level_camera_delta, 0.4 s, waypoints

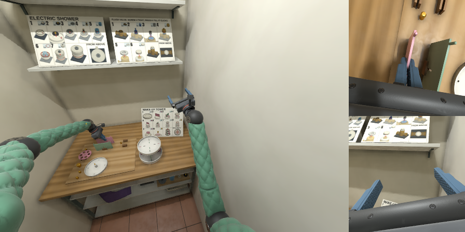R 23 319 664, -41 -24 88, 90 -26 34, 110. L -640 818 743, 35 93 7, 21 0 -98, 4. Base. Camera 1714, 0 59 81, 100 0 0

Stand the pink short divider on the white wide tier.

R500500501500500500500 L502450500500500500496 B500500500
